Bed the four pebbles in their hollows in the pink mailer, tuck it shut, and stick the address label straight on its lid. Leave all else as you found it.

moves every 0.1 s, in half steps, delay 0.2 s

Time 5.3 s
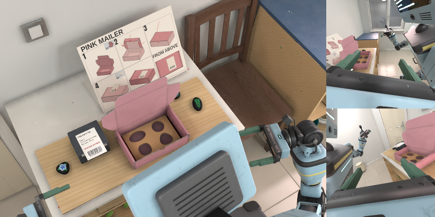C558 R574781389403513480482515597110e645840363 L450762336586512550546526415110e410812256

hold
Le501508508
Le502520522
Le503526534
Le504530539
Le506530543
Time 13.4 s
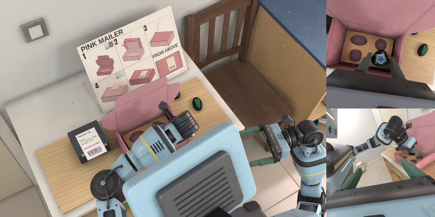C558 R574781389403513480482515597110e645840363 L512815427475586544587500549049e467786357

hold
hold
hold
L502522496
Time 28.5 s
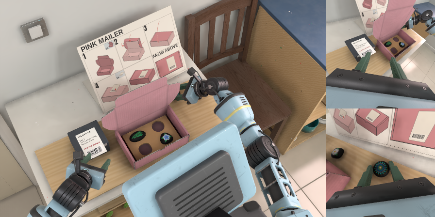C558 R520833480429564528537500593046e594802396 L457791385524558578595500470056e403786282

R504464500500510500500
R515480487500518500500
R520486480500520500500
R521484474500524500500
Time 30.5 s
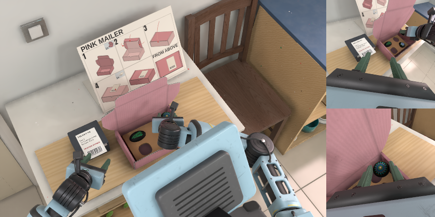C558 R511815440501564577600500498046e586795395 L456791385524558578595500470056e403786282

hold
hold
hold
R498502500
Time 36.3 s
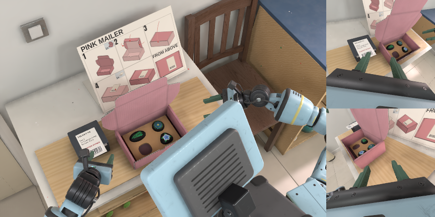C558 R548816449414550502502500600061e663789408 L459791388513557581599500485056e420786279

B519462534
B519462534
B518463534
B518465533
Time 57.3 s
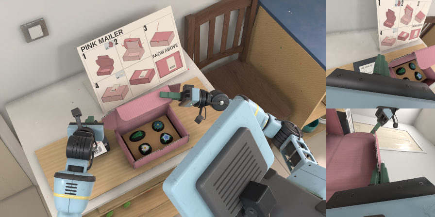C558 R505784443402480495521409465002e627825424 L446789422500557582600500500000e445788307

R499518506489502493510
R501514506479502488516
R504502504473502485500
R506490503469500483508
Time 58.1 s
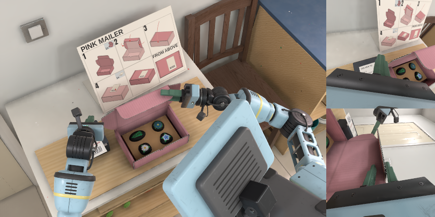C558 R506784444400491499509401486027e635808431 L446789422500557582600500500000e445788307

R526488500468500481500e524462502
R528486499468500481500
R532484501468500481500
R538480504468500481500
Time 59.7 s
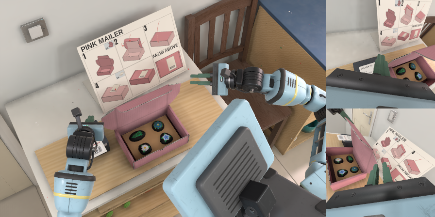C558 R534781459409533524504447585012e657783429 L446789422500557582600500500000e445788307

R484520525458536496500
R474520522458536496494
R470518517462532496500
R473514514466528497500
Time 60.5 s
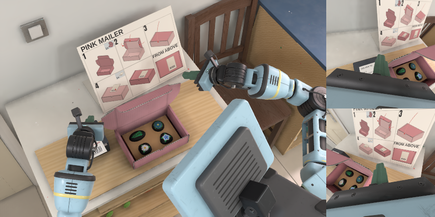C558 R528788469427556540546497589000e641779433 L446789422500558582600500500000e445788307

hold
hold
hold
R482514498 L510510519
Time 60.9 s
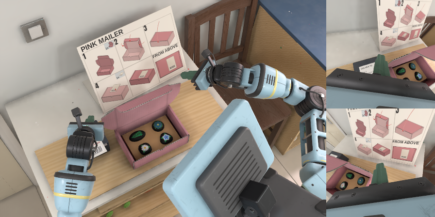C558 R527789469429557541550500587000e639779434 L446789422500557582600500500000e445788307

R469528493500502500500 L521520532500502500500
R472530479 L532524525
R485516462500502500500 L536514503500502500500
R498506452500502500500 L542506484e495500487
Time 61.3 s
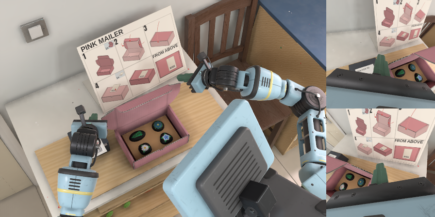C558 R522793468429557541551500586000e636780434 L449792427500558582600500499000e446789310

R501504448 L541504474e492498479
R491504445 L552504479
R485508444 L558506485
R485512448e490494501 L553512487
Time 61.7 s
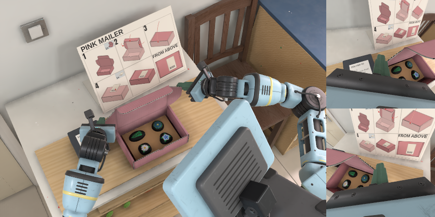C558 R523794459430557543552500585000e636781434 L457793423500558582600501499000e445789307

R489514451e488496501 L548514484
R497520449 L544522478
R505528448 L543528472
R512536453 L535536465
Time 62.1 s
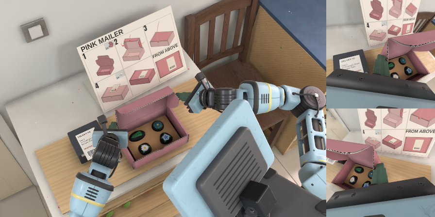C558 R521795448430557543552500586000e635780434 L467794419501557582600500499000e444790306

R518542456 L530544463
R518548459 L526550462498500500500
R516552461 L521554466
R513556467e506522499 L519558472e497520470
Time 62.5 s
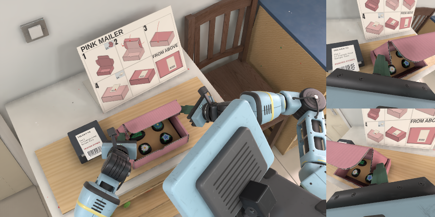C558 R524802439429557543552500586000e636783434 L474801411501557582600500499000e443794300

R509558473e506522499 L514558475
R506552480 L512552483
R503544486 L509544489
R501530492 L505526494
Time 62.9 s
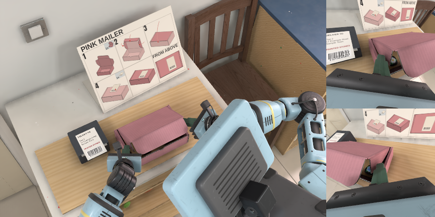C558 R527814432430557542552500586000e638788434 L477813405501558582600500499000e442798294

R498520496 L500508496
L491486489500502500500
L484464478500506500500
R500516498498500496500 L489432469502516500500
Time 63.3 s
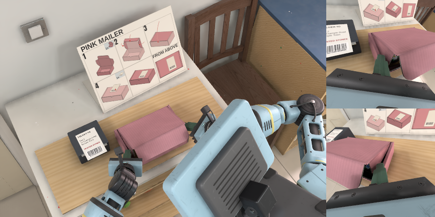C558 R527818431429556543552500586000e639792434 L478817403501558582600500499000e443801292

L505412464502528498500
L530412475504534498500e492456477
L553426489504536498500
L579454511504534498500
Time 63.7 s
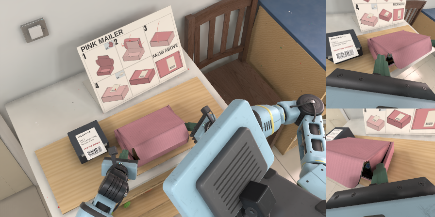C558 R527818431429556543552500586000e639792434 L477802397513556582599500485000e441795285

L594480529502530498500
L585494532502524498500
L564496524502518498500
L533498513
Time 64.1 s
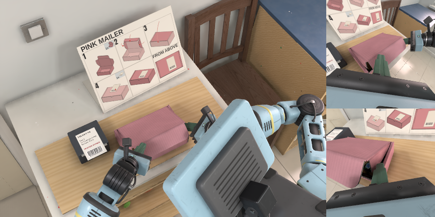C558 R527818431429556543552500586000e639792433 L495793399532554578593500462000e441791292

L510500505
hold
hold
hold
hold
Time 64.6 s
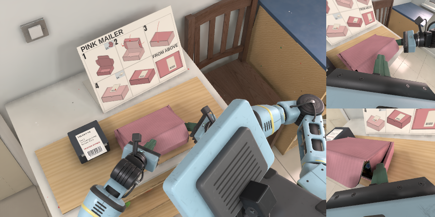C558 R527818431429556543552500586000e639792433 L501793401537553576590500457000e443792299

hold
hold
L498502502
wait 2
L500500502
L504502504
L523508510
L543518518e509502533
L558524524e514504545
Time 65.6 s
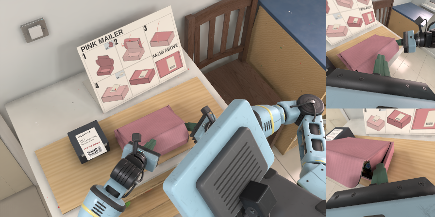C558 R527818431429556543552500586000e639792433 L501793402537553576590500457000e443792299

L564524526
L564524526
R500514498 L558526524
R500510498 L534530521
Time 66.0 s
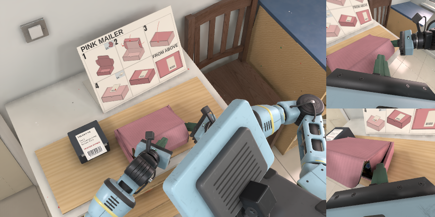C558 R527818431429556543552500586000e639792434 L513797406537553576590500457000e446793308

R500506500494502497500 L510530517
R508502501477516510500 L499520508
R514502503462528519500 L500506502
R512508503470522515500
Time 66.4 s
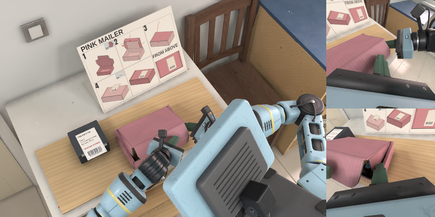C558 R527818431429556543552501585000e638792434 L521803411537553576590500457000e449797316

R506514503 L500502502
R502516500 L495506506
R500518500 L493510511
Re498498500 L491512515
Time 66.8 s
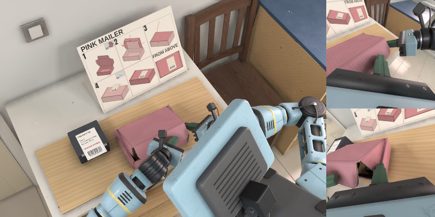C558 R529818431429557542562522575000e641795433 L521804411537553576590500457000e450798316

L490512517
L488512519
L488512521
L488512523
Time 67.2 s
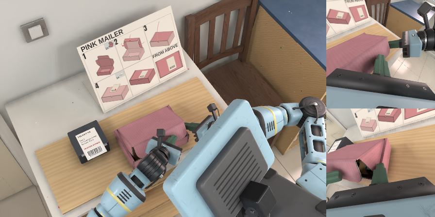C558 R529818431429556543562522575000e641795433 L519806413537553576590499457000e450799316

L488514519
L493522511500498502500e500502500
R498518500 L498528504
L500530500
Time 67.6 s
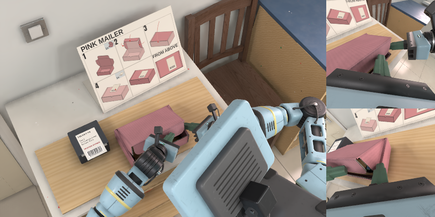C558 R529818431429556543562522575000e642795433 L517808416537553576590499456000e451800317

L500530500
L500532500
L500528502
L498520502
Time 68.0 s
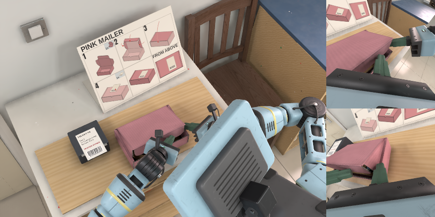C558 R529818431429556543562522575000e641795433 L518813416537553577590500457000e451802316

hold
hold
hold
R502496500501498494500
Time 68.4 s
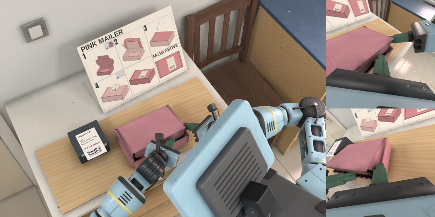C558 R529818431429556543562522575000e641795433 L518816415537553576590500457000e451804315

R504476500503496492500
R508452499511488491500
R514442495519484488500
R507442487521482486500e502452504 L500500502
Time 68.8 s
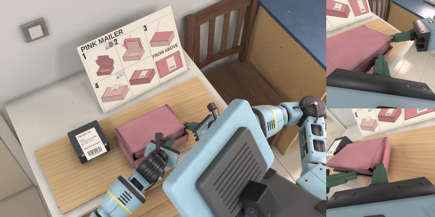C558 R530816431430557542562519576000e641793433 L518816415537553576590500457000e451804315

R490450481519484488500
R462470472513490493500
R445494467504496496500
R450522473
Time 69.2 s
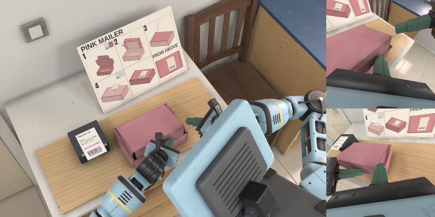C558 R531804429430557542553503585000e640785434 L518816415536553576590500457000e451804315

R469540485 L500500498
R488548495e488522499 L501494486
R496548496e496520498 L502484474
R496546500 L497462470
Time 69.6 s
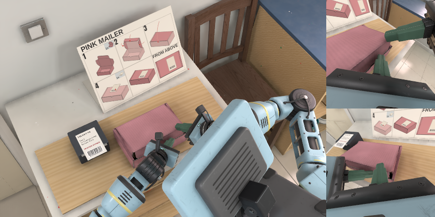C558 R521807423430558542552500586000e628786435 L518816415536553576590500457000e451804315

R496544502 L490444475
R498536504 L490442481
R500528502 L493454485
R502516500 L497474492
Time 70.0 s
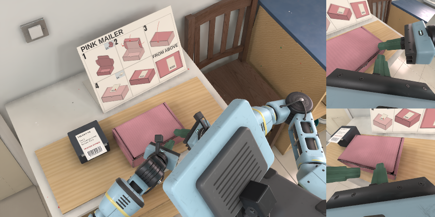C558 R521816423430557542551500586000e628791434 L517809410536553577590500457000e448800312

hold
L500500502
hold
hold
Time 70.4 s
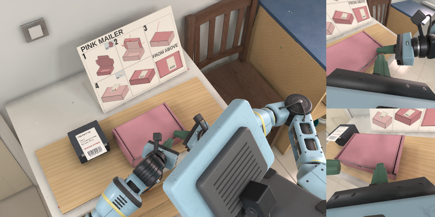C558 R521819423429557542551500586000e629793434 L516803407536553577590500457000e447797311

L500500500
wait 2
R506488503 L484500499499500508510
R513468509 L466502497498500518500e489476485
R539458532500502498500 L446500493499502528500
R565468554498506496500e577470495 L433500490499502536510
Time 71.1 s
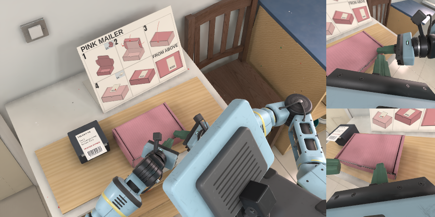C558 R521818423430557542552500586000e629793434 L515802407535554576590502457006e447796311

R578474566496508496500e591472488 L421500487498502544500
R580476566496508498500e592478480 L409502485496502548508
R580476566498506498500e593480475 L401500485493504552500
R580478566498506496500 L401500485493504552506
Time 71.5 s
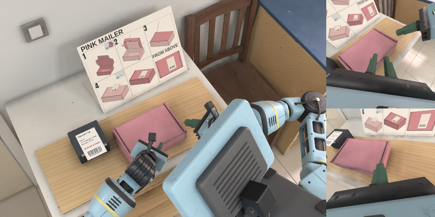C558 R533811433433559544555500584000e643787433 L502803406521562576586524456020e444789306

R582478568498508496500 L403500485491504551500
R580478568498508498500 L401500485487504551505
R580476566496508498500 L403498485483506549500
R577478561496506496500 L405498483484506547504
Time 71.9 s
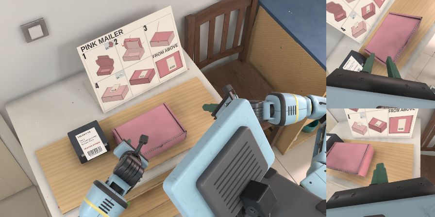C558 R550806447436562546559500581000e661783427 L480803402498569572570553452034e442783299

R563482552498506496500 L415498484484506543500
R546488540 L427498487487504537500
R526492523500502500500 L445498491489502529500
L461498492492502521500
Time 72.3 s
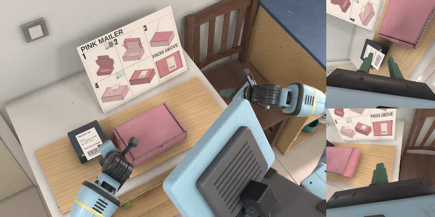C558 R566802460440564548563500578000e673782420 L461802399476572565547567443043e442779295

L478498496
L492500499500500504503
hold
hold
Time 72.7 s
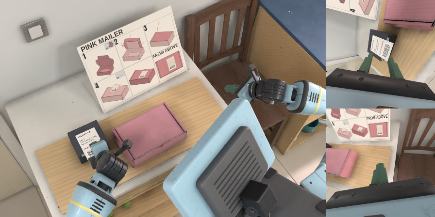C558 R569801463441564549563500577000e676782419 L451802398466571561535570438043e441777294

hold
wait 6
L502500498
hold
hold
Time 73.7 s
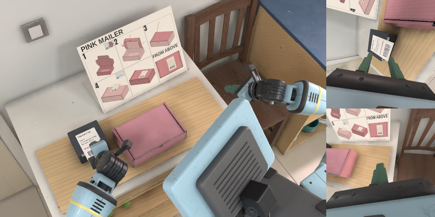C558 R569801463441564549563500577000e675782419 L451802398465571562534571438046e441777294

hold
L495520506e500504502
Re500496500 L493540511e500510504
L493550513
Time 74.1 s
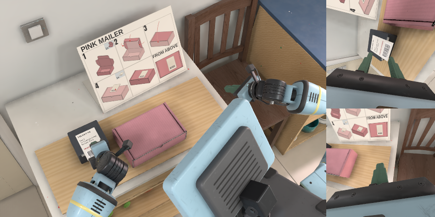C558 R569801463441564549563500577000e675782419 L452802398465571562534571438046e441777294

L493548515
L490548519
L488538523500500500494
L488524523
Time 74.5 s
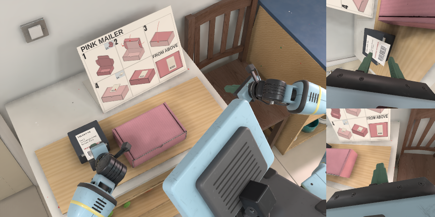C558 R569801463441564549563500577000e676781419 L450812401465571561535571438046e441781295

L490508517500500500480
L495494508
L498482502502500500472
L498486502
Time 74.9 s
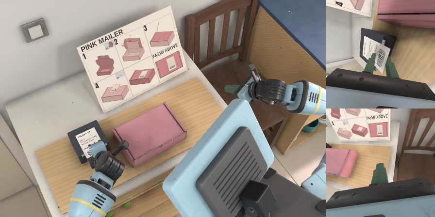C558 R569801463441564549563500577000e676781419 L448817404465571561535570438022e442783299

L500490500
hold
R500500500
hold
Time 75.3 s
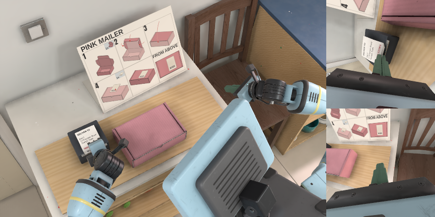C558 R569801463441564549563500577000e676781419 L448813405465570562534571439000e442782299

hold
hold
L498482502
L495462506
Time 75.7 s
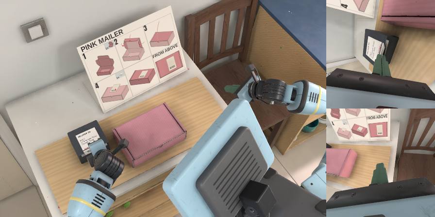C558 R569801463441564549563500577000e676782419 L448813405465570562534571439000e442782299

L493444511
L493444515
L492438521e508464521
L497438528
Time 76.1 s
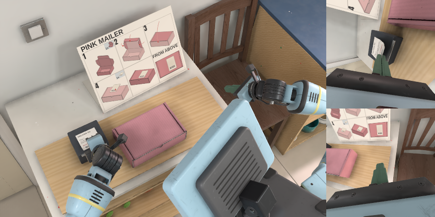C558 R569801463441564549563500577000e676782419 L447805406465571562535571438000e443780300

L525446534
L558462542
L582478542500498500500
L593488539
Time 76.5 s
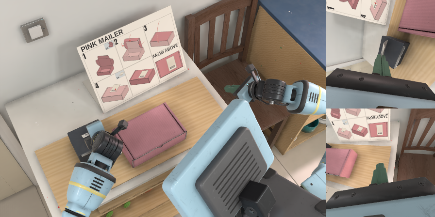C558 R569801463441564549563500577000e675782419 L450793413465571562535571438000e445773306

L597496537
L597502539500498500500
L597506539
L597510539
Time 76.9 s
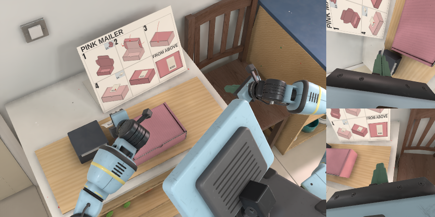C558 R569801463441564549564500577000e675782419 L470791421465571561535571439000e452769320

L593514537500498500500
L589516534e555490557
L576512529e548494547
L558508522e541498538
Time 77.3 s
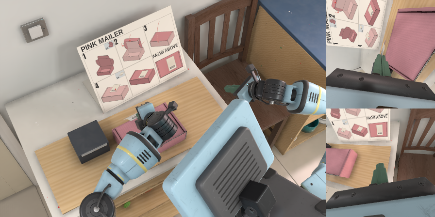C558 R569801463441564549564500577000e675782419 L490794429464571560536570439000e462768334

L531504511
L510504503
hold
hold
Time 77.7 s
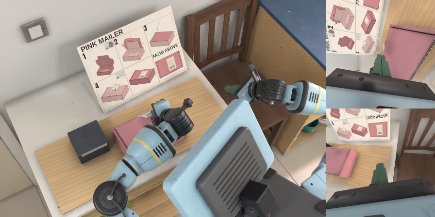C558 R569801463441564549564500577000e676782419 L500795433464571560536570439000e471768342

hold
L503518494500498500500
L505536488500496500500
L510542481
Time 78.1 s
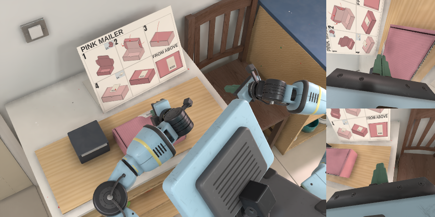C558 R569801463441564549563500577000e676782419 L500796433464571561537571439000e471767342

L512540477
L514540477
L514538481
L511534485
